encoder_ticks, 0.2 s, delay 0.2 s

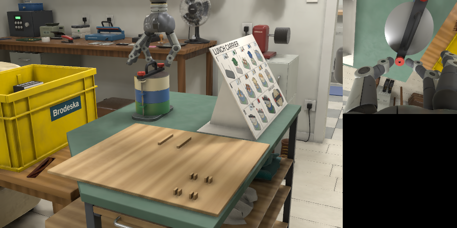R joints 18 63 16 46 -39 86 -52, 793 -149 183, 0 0 -100, 94 35 0, 29, tips 0 -28 176, 30 109 169, 0 25 178, -30 107 170. Torso joints 758. Base. Camera 59 1044 415, 48 -83 -30, -87 -50 -2
2249,2770,2226,2567,1599,3025,1462,29,0,-28,176,30,109,169,0,25,178,-30,107,170,758,0,0,2048

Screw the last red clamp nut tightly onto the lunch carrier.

2267,2774,2274,2571,1553,3029,1074,8,0,-23,176,30,124,157,0,18,177,-30,125,157,758,0,0,2048
